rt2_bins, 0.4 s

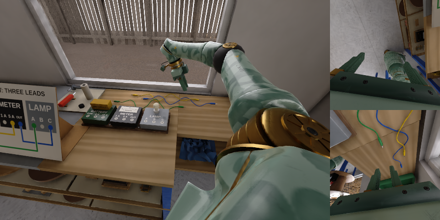R 439 -615 146, -41 -16 -90, 38 -92 -1, 27. L 468 311 348, 0 0 -100, 0 -100 0, 110. Base. Head -52 41. Camera 147 -66 510, 47 -59 -65, -79 -62 0

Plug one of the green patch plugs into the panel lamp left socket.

0 132 129 78 133 114 140 194 128 128 128 128 128 128 0 128 128 128 128 128
